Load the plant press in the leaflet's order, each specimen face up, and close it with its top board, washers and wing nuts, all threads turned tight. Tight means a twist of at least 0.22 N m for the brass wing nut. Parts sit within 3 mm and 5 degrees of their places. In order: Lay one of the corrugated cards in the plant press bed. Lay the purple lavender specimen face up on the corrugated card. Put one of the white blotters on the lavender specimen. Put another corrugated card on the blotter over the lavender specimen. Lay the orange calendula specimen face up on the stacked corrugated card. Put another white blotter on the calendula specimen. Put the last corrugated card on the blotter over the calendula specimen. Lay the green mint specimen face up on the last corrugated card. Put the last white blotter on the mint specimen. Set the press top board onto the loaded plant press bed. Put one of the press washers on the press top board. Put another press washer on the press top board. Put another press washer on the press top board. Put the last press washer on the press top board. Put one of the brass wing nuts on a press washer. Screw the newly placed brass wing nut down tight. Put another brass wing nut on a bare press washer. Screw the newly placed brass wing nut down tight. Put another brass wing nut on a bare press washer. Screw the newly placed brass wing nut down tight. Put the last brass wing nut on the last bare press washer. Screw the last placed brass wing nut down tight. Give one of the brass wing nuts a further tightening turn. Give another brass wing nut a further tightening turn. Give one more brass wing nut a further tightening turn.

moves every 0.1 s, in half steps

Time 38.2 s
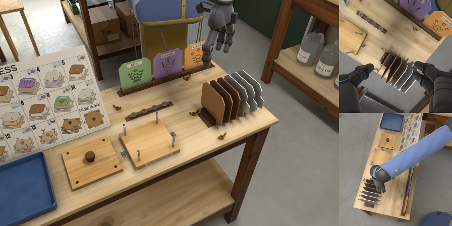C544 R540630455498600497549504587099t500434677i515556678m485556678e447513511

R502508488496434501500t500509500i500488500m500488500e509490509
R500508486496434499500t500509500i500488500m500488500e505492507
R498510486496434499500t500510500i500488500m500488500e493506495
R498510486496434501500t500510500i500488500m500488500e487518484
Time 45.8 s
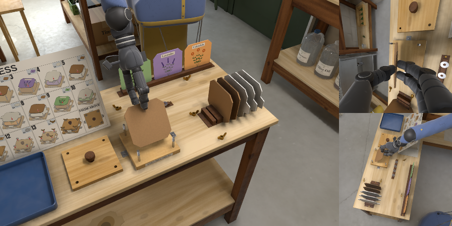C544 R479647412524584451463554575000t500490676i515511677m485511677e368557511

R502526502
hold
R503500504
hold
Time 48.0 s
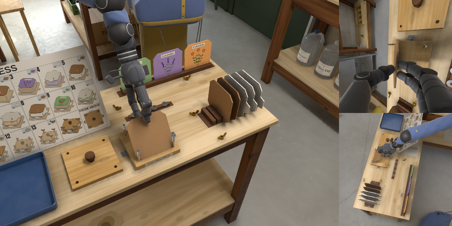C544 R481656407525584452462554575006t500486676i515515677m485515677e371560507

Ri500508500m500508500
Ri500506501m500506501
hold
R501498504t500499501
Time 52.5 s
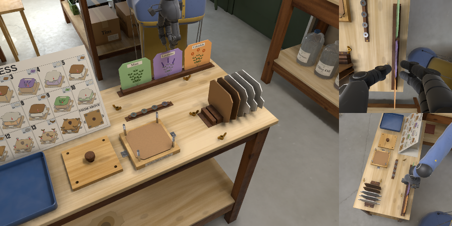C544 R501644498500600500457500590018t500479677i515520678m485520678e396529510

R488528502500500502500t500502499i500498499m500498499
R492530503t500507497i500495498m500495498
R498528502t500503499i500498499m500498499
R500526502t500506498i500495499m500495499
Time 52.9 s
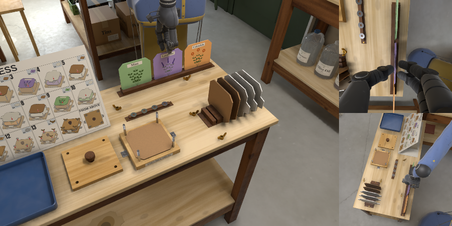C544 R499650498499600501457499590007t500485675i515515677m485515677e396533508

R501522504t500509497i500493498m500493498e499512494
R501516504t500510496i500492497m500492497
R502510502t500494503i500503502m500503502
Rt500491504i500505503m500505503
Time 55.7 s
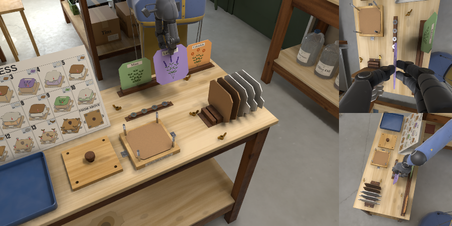C544 R500633467509598481457521588000t500489676i515509677m485509677e390528513

R485486393485500492500e477520498
R479490394485500492500e477524496
R475498395485500494500e474530492
R471502395483500493500e474534492
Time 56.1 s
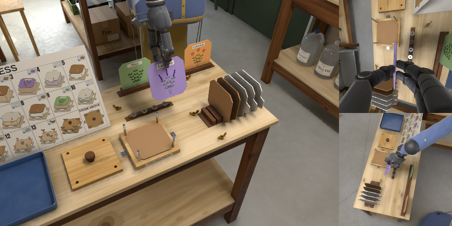C544 R496631444514595473458531586000t500489676i515509677m485509677e386532513

R467506396483500493500e470536493
R464510398483500493500e467540493
R459520405480500491500e459548494
R454530416478500491500e447554500
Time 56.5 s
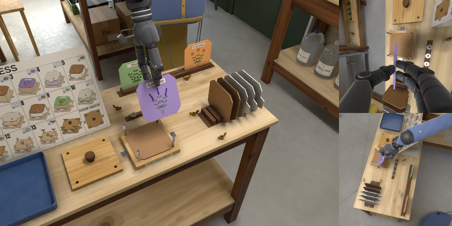C544 R488633422519591462460542582000t500489676i515509677m485509677e381539512

R455546436478500491500e443560501
R463556457482500491500e447560500
R476562477487500494500e461556496
R491558491e479544493
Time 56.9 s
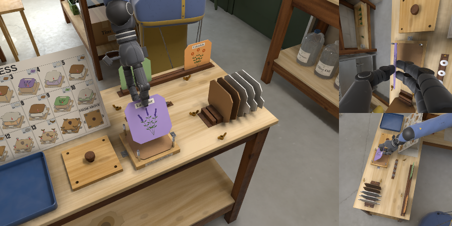C544 R480644411523585453463553576000t500489676i515509677m485509677e372549512

R500546500496500499500e489534492
R502526502e493520495
R501512504
hold
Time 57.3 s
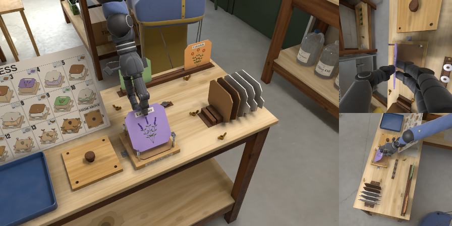C544 R479651410524584451463554575000t500489676i515509677m485509677e371553511

hold
hold
hold
R504502499
R505506495
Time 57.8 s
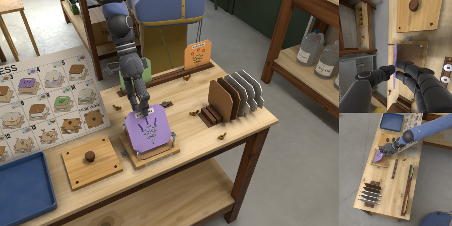C544 R480652410524584451463554575000t500489676i515509677m485509677e371553510

R508512489502498500500
R510514484
R508512489
R507504493
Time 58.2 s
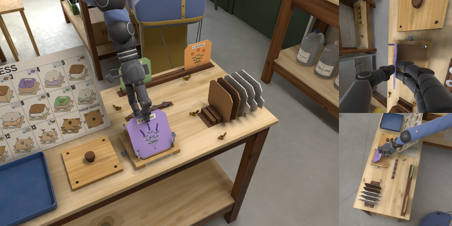C544 R481655407524584452462553576000t500489676i515509677m485509677e373555508

hold
hold
hold
R502498502
hold
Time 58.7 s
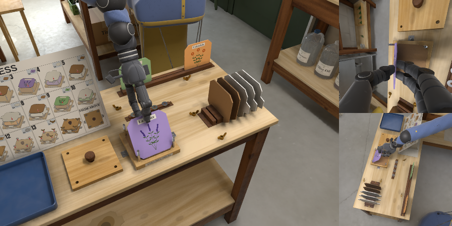C544 R481655407524584452462554576000t500489676i515509677m485509677e373555508

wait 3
Rt500506497i500495498m500495498
Rt500499500i500499500m500499500
R501498504t500499500i500502500m500502500
Rt500498500i500503500m500503500
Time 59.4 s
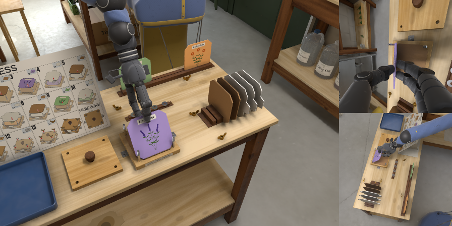C544 R481655407524584452462554575001t500487676i515510678m485510678e373555508

Rt500497500i500504500m500504500
Rt500492500i500508500m500508500
Rt500490500i500511500m500511500
Rt500492500
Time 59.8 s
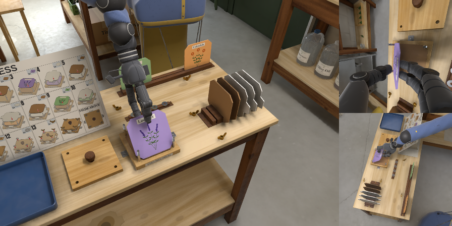C544 R481656407524584452462554576019t500478676i515519677m485520678e373555508

hold
Rt500498500i500503500
R501502506
R498510512m500501500
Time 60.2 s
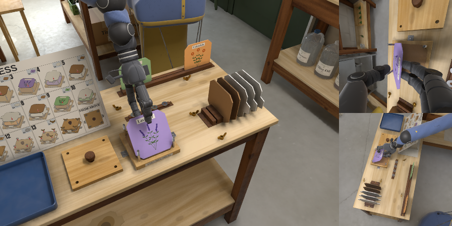C544 R481656407524584452462554576025t500475676i515523678m485523678e373556508

R493524519
R488538524
R486550529e484526501
R490554526
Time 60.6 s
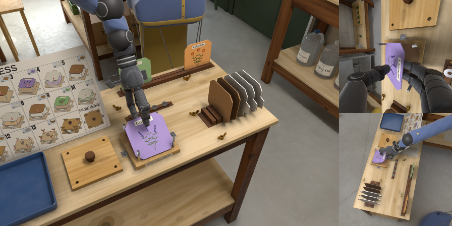C544 R478665412524584452462554575026t500475676i515524678m485524678e370559509

R493550521
R494544515502500502500
R494532513
R494520515505500503500
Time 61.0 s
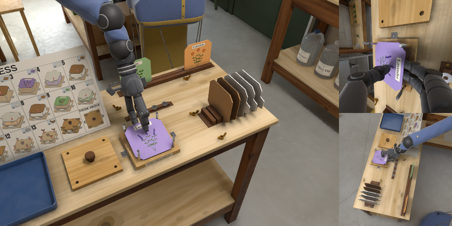C544 R477674415524585453462553576026t500475676i515524678m485524678e369564508

R491508520509500505500
R492498524515500508500
R492486524520500509500
R495470519522500513500e537464490
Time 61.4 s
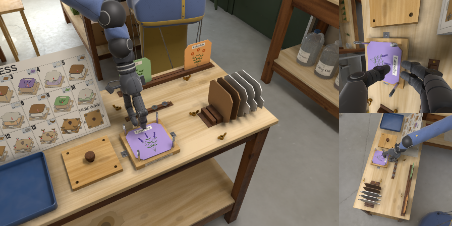C544 R475674419519591463460542581026t500475676i515524678m485524678e371562507

R504450515520500511500e545454491
R522430513516500510500
R543424517511502506500
R567424524505506503500
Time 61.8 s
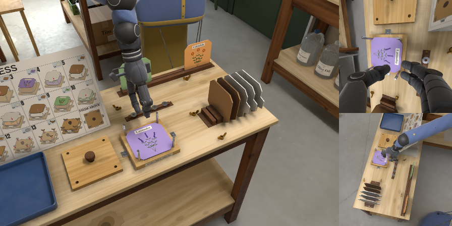C544 R480661422515595472459532585026t500475676i515524678m485524678e379552506

R586432531502516502500
R597446535504528501500e590460478
R605456538506544501500
R607460538506556501500
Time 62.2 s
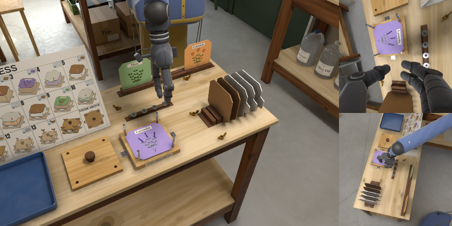C544 R500650429508596472480529594026t500475676i515524678m485524678e396543502

R609464537507564503500
R607466538507568503500e646476477
R605468538506566501500e643476485
R603470538506564499500e646460503
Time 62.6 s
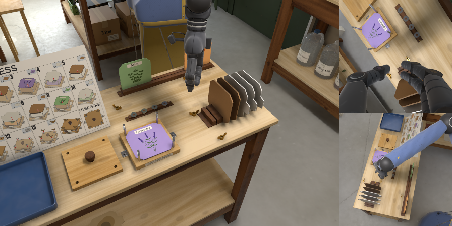C544 R519645435496597475521525595026t500475676i515524678m485524678e425537497

R599476539506564499500e651446522
R601478538504566499500e656442536
R605480538504568497500e652454538
R605482536505566495500e636482529
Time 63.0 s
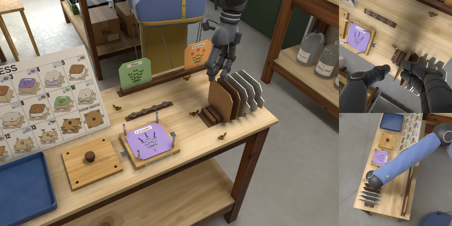C544 R543641444487598484567520572026t500475676i515524678m485524678e456526503

R605488536505562495500e626496526
R603492536504552497500e617508524
R601498537502538498500e612506531
R595508537502524498500e597514527
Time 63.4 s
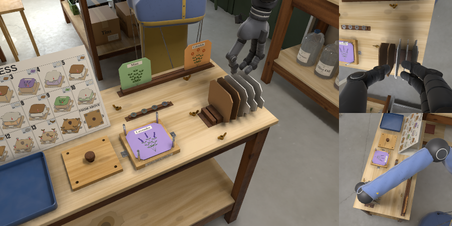C544 R564640450485599492587517546026t500475676i515524678m485524678e481525509

R578514530e576520516
R554516520
R530512511500500498500
R511506506
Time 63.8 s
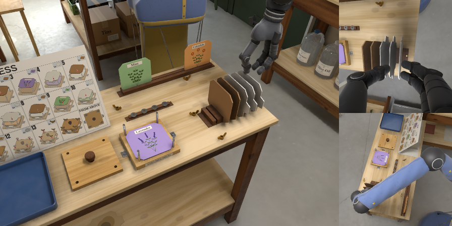C544 R575643454485599493589517543026t500475676i515524678m485524678e492528511

hold
hold
hold
hold
R503506506t500504500i500496500m500496500
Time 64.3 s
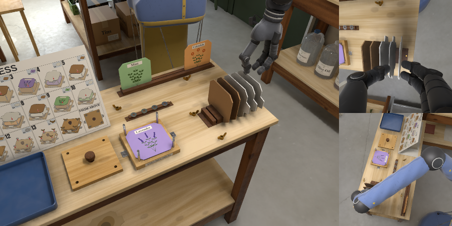C544 R575643454486599493589516543026t500475676i515524678m485524678e492528511

R505516507
R506528509t500504500m500496500
R506534509t500504500i500496500m500496500
R506534509m500496500
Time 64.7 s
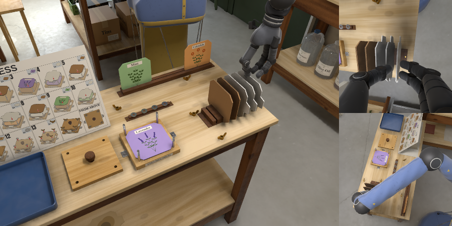C544 R575649455485599493589516543016t500480676i515519678m485519678e492531509

R507528507t500501500i500501500m500500501
R507520505t500504499i500498499m500497499
R505514505t500501500i500498500m500499500
R503506504t500503499i500497500m500496499
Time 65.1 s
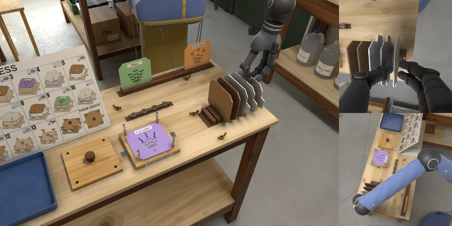C544 R576654456485599493589516543011t500483676i515517677m485516678e493534508

Rt500508497i500494498m500493498
Rt500501500i500501500m500499500
Rt500496502i500501501m500502501
Ri500500502m500499501
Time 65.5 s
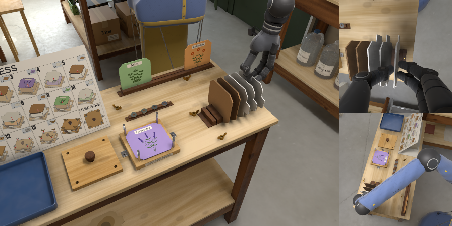C544 R576654456486599493589516543007t500485676i515516677m485514677e493534508

R500496502502502498500t500498501i500497501m500497501
R498496502503502493500i500496500m500496500
R496498501508500485500i500495500m500495500
R494498501509500480500i500495500m500495500
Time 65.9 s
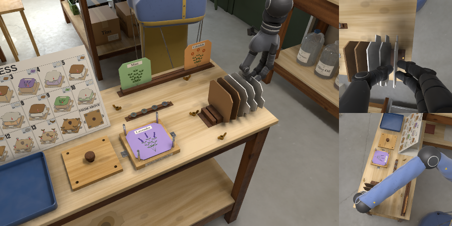C544 R577654456490599495590511543006t500483677i515512678m485510678e488535505

R494498499509500482500i500495500
R498494500508500487500t500504499i500498499m500498499
R500482502t500510496i500495497m500495497e479498495
R503464504501500496500t500514494i500492496m500491495
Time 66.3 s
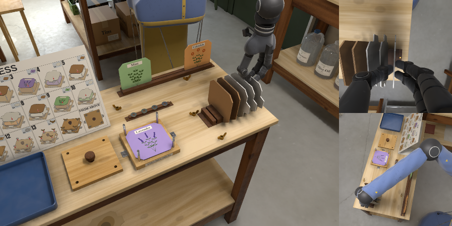C544 R576653455500600500590500543000t500485676i515508677m485508678e478536501

R501440504t500513494i500492496m500489495
R496420501501500496500t500512495
R489398496505500493500i500492496
R483384493506500489500e464456518
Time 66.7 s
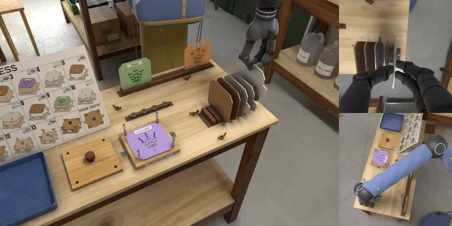C544 R575638455504600501590496544000t500487675i515507677m485507677e473529504

R476378488506500487500e456454519
R469380485506500487500e452458518
R460382478508500487500e450466514
R449390472508500487500e447470512
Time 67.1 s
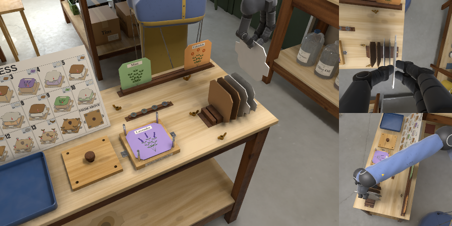C544 R568613452513599506589485543000t500487675i515507677m485507677e462519509

R435398464508500487500e441476509
R427412461508500487500e440482507
R416422455510500484500e436488504
R407432450510500484500
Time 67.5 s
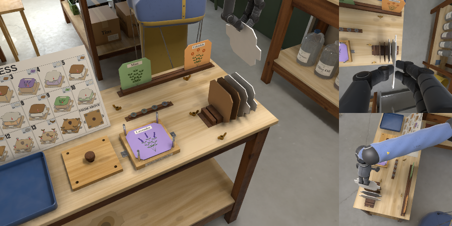C544 R553594443524596511587474542000t500487675i515507677m485507677e447514511

R400438445508500485500
R400444445508500487500
R400456447508500487500
R402470447508500485500
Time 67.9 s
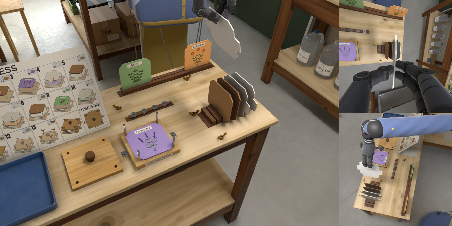C544 R532583432535592517583462540000t500487675i515507677m485507677e435513512

R398496445508500485500
R396520444510500484500
R398538443508500485500
R398548443508500485500
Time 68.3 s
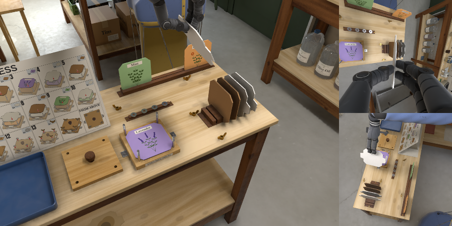C544 R510585420546586522578449538000t500487675i515507677m485507677e422519509

R403554449508500487500
R407560450506500489500
R416574455505500491500
R425586461
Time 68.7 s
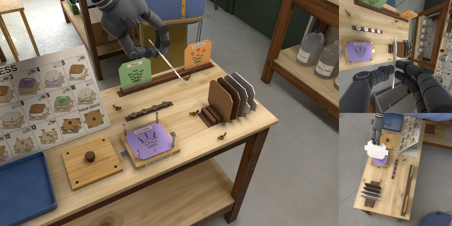C544 R490598409553581526573441535000t500487675i515507677m485507677e415529504

R440600469500500498500
R452606475
R463614484
R472618488
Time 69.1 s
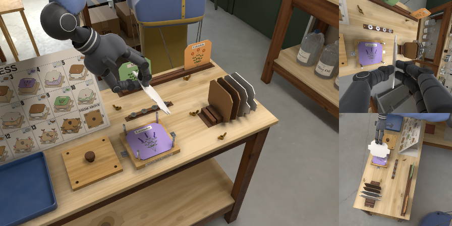C544 R479621403554580527572440535000t500487675i515507677m485507677e408541499

R483616493
R489604496e480568477
R496588501e485556482
R498572502e490548485
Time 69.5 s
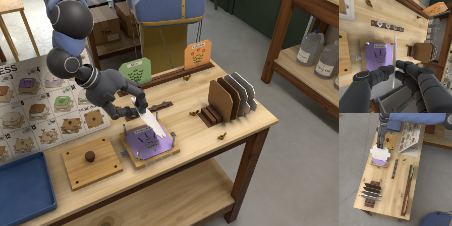C544 R476644401554580527572440535000t500487675i515507677m485507677e403554495

R501550504
R503528504
R505508503
R503502504
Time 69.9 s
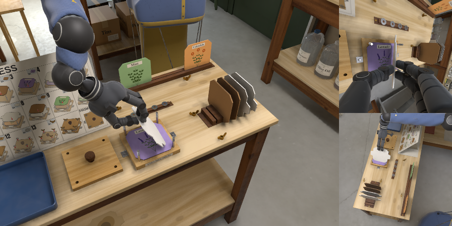C544 R476651401554580526572440535000t500487675i515507677m485507677e401558494

hold
hold
hold
R505500503502498498500
R509504505501496494500
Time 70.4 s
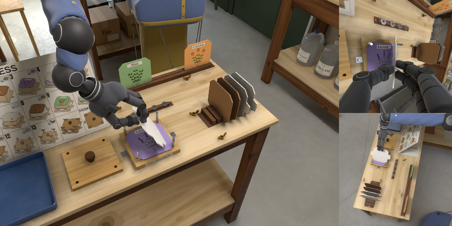C544 R476652401555579527571439536000t500487675i515507677m485507677e401559493

R515510508501496492500
R515510508501496494500
R513506508501496496500
R511502506
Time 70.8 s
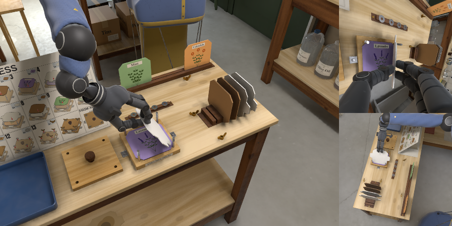C544 R479654402557577529567436537000t500487675i515507677m485507677e401562492

R507498507500500498500
hold
hold
hold
R502498502t500508497i500493497m500493497
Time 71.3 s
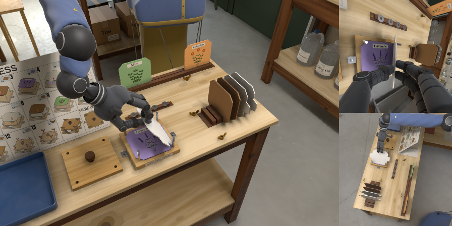C544 R480654403557577529567436537000t500487675i515507677m485507677e401562492

Rt500503499i500498499m500497499
R500498502t500499500i500501500m500501500
Rt500498500i500502500m500502500
Rt500497500i500503500m500503500
